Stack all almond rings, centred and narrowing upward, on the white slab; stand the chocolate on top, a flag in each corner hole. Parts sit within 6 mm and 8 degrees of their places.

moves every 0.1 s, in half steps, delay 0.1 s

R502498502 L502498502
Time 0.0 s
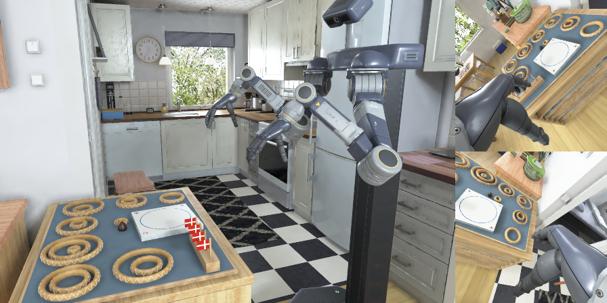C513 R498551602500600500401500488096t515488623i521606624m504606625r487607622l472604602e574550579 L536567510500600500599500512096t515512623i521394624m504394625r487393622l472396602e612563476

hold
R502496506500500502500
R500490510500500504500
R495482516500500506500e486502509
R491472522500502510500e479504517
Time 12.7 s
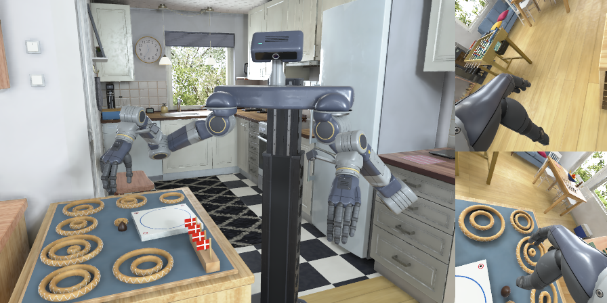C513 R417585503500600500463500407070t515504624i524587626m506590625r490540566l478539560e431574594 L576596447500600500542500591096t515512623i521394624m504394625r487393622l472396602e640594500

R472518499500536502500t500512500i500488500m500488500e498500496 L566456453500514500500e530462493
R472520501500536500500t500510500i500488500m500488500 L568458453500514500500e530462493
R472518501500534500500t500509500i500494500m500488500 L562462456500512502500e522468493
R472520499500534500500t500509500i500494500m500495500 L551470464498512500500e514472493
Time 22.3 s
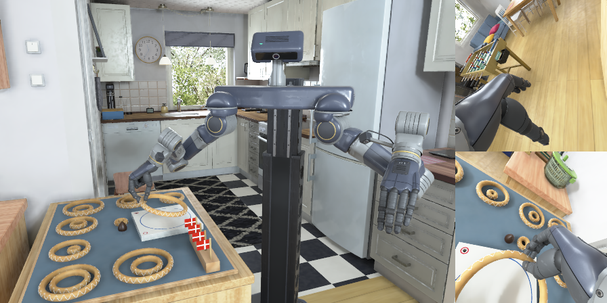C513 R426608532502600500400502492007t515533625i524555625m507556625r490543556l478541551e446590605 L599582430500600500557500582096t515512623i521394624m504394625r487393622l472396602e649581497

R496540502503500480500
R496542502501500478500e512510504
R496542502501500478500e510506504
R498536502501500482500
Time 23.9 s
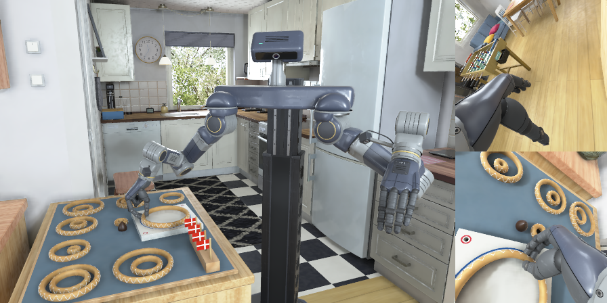C513 R425623533526597502404526493008t515533624i524556625m506556625r490543556l478542551e452595606 L599582430500600500557500582096t515512623i521394624m504394625r487393622l472396602e649581497

Rt500498500i500502500m500502500
Rt500498500i500504500m500504500
Rt500497500i500505500m500504500
Rt500496500i500509501m500507500r500498504l500498503
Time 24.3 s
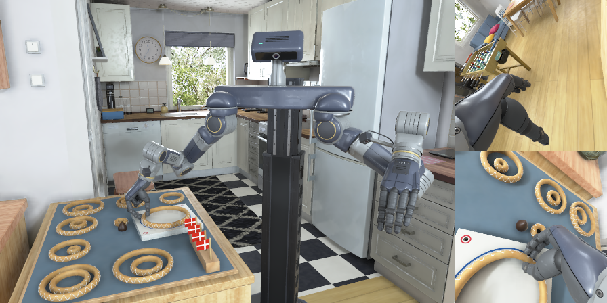C513 R425624533526597502404526493013t515530625i524558624m506559625r490543556l478542551e452595606 L599582430500600500557500582096t515512623i521394624m504394625r487393622l472396602e649581497

Rt500497500i500509501r500499503l501497505
Rt500499500i500509501r500498507l501498506
Ri501508501r500500504
Ri501507501r500500504l500500504
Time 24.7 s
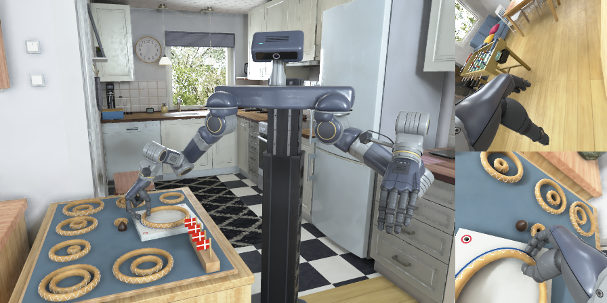C513 R426623533526597502404526493022t515527625i523564624m506565625r490541562l479539556e452595606 L599582430500600500557500582096t515512623i521394624m504394625r487393622l472396602e649581497

Ri501507501r500500502l500500502
Ri501507502r500500502
Rl501500501
Rr500499501
Rr500499501
R500500502r500499501
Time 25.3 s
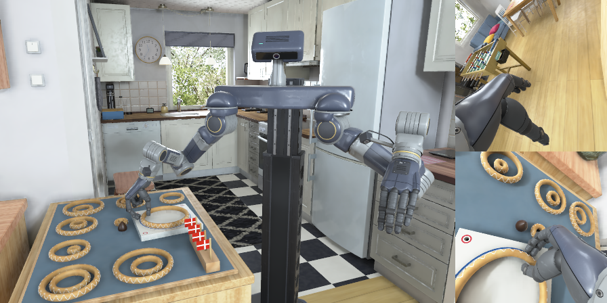C513 R426623533526597502404526493023t515527625i523566625m506565625r490541565l479539559e452595606 L599582430500600500557500582096t515512623i521394624m504394625r487393622l472396602e649581497

R500488502
R500474494500498502500
R503464470498492510500i500498500
R508462446495486514500i500495499e457480462
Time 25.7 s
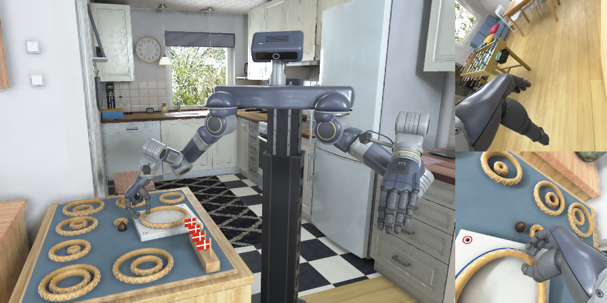C513 R425620532525597502404525492026t515527625i524572626m506565625r490540566l479539560e450594605 L599582430500600500557500582096t515512623i521394624m504394625r487393622l472396602e649581497

R509472422495480516500i500495499e454478448
R510484406493476518500e458482436
R510496400493474516500e467484433
R510502402495472516500e473486431
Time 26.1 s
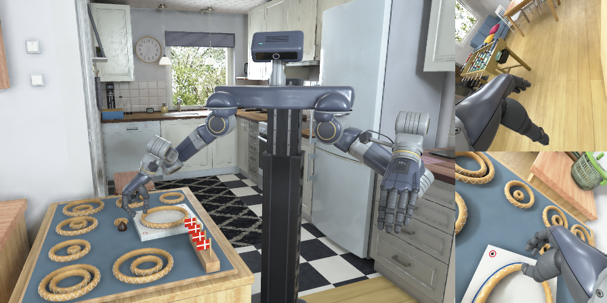C513 R426614518515599502403515480023t515527625i524567625m506565625r490540566l479539560e441590594 L599581430500600500557500582096t515512623i521394624m504394625r487393622l472396602e649581497

R510504402497472518500e477486431
R510506402497474516500e481484429
R510508402498474508500e487484431
R508510402498474502500e491484434
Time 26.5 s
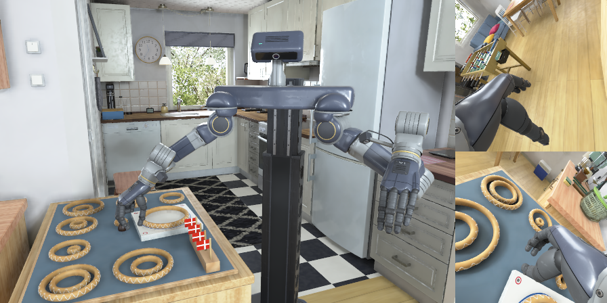C513 R428615493501600501409501458023t515527625i524566625m506565625r490540566l479539560e435586578 L599582430500600500557500582096t515512623i521394624m504394625r487393622l472396602e649581497

R506512402498472500500e493482434
R506514402498472500500e497482434
R506514404498474500500e503482432
R506516406498476500500e509484434
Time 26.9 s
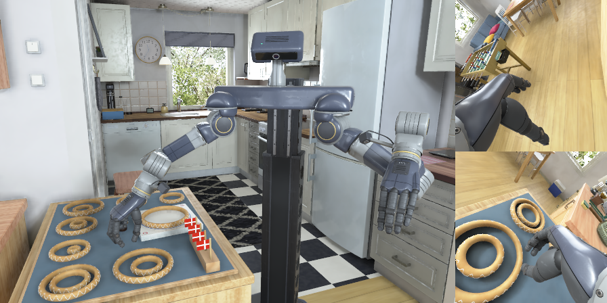C513 R429618473500600501419501442023t515527625i524566625m506565625r490540566l479539560e434582562 L599582430500600500557500582096t515512623i521394624m504394625r487393622l472396602e649581497

R505516414498476500500e512486438
R503516430498480500500e512488448
R500510454498486500500
R501506476498492500500
